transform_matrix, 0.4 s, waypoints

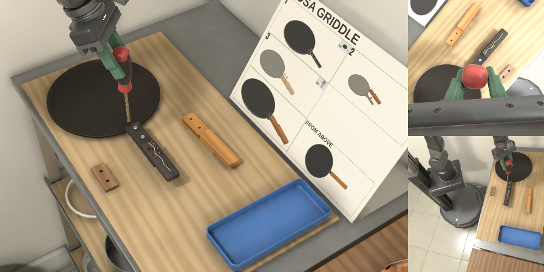R 471 -285 231, 13 -37 -92, -95 -32 0, 33. Camera -215 -880 996, 58 35 -73, 52 -86 0
matrix: 0.298 -0.946 0.128 0.471 -0.869 -0.325 -0.374 -0.285 0.395 0.000 -0.919 0.231; gripper: 0.033

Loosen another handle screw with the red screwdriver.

matrix: 0.026 -1.000 0.010 0.470 -0.918 -0.028 -0.395 -0.279 0.396 0.001 -0.918 0.232; gripper: 0.023
